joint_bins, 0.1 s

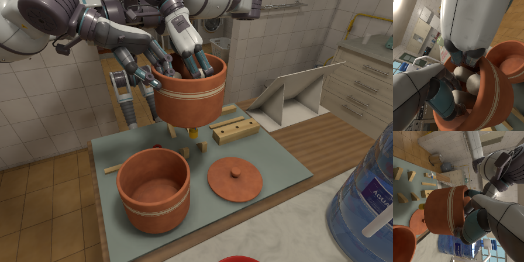R joints 116 54 -71 96 120 -56 -88, 797 -157 407, 66 30 -69, -36 93 6, 2, tips 23 49 152, 30 72 153, 6 72 157. L joints 126 20 -81 97 59 -105 56, 760 -25 378, 3 37 -93, -100 9 0, 39, tips 22 -29 153, 32 -87 154, 6 -91 155. Torso joints 463. Base. Camera 1258 -327 656, -65 40 -64, 51 86 2

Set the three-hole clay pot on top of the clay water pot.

128 128 128 128 128 128 128 0 128 128 128 128 128 128 128 128 128 128 128 128 128 128 128 128 52 128 128 128 128 128 128 128 128 128 128 130 130 127
